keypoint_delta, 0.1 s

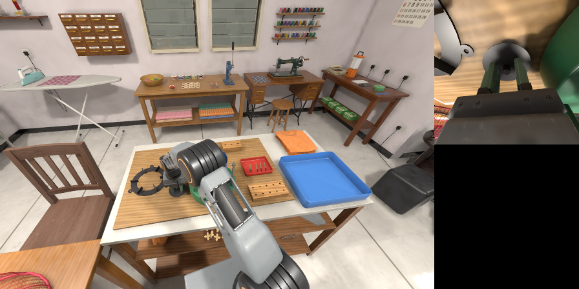R -201 705 502, 0 100 0, 98 0 17, 30. Base. Camera 744, 0 64 76, 100 0 0

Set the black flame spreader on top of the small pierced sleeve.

R500500500520500504480500496 B500500500
